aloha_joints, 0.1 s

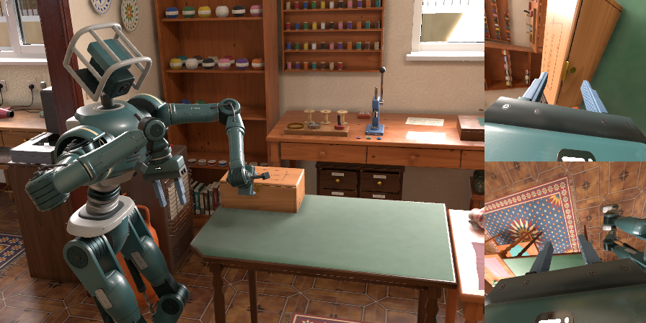R joints 105 76 -79 122 -81 102 -43, 377 -323 1131, 18 1 -98, -98 0 -18, 49. L joints 90 27 -125 98 -113 115 74, 428 312 925, 1 88 -47, 0 -47 -88, 65. Torso joints 429. Base. Camera 959 -1574 1740, -27 90 -35, 96 27 -5
[1.578, 0.476, -2.183, 1.712, -1.971, 2.007, 1.287, 0.59, 1.828, 1.325, -1.382, 2.125, -1.408, 1.777, -0.755, 0.45, 0.429, 0.000, 0.000, 0.000]

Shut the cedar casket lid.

[1.682, 0.439, -2.177, 1.758, -1.837, 1.965, 1.311, 0.92, 1.835, 1.326, -1.390, 2.126, -1.406, 1.775, -0.754, 0.45, 0.430, 0.000, 0.000, 0.000]
